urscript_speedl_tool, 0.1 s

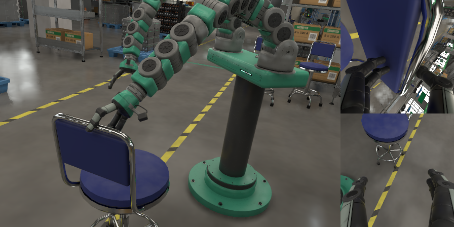R -188 437 1304, -5 81 -59, -99 -11 -7, 126, tips 0 -75 146, 12 74 147, -12 74 147. L -173 370 686, -59 64 -50, -24 -73 -65, 52, tips 0 41 145, 12 -32 146, -12 -23 146. Camera 1122, 4 39 92, 100 -9 0

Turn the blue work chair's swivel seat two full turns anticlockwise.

speedl(in_tool([-0.001, 0.000, -0.001, 0.00, 0.00, 0.00]), a=5) # right
rq_move(0) # right
set_thumb([0.000, 0.000, 0.000]) # right
set_index([0.000, 0.000, 0.000]) # right
set_middle([0.000, 0.000, 0.000]) # right
speedl(in_tool([0.121, -0.012, -0.048, -0.20, 0.48, -0.50]), a=5) # left
rq_move(181) # left
set_thumb([0.000, -0.009, 0.000]) # left
set_index([0.000, 0.021, -0.002]) # left
set_middle([0.000, 0.014, -0.003]) # left
